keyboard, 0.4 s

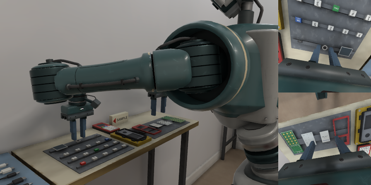R 95 258 984, 0 100 0, -64 0 -77, 64. L -219 305 785, 0 100 0, -65 0 -76, 27. Base. Camera 341, 0 17 99, 100 -2 0

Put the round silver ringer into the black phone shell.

R> d5 f20 w25
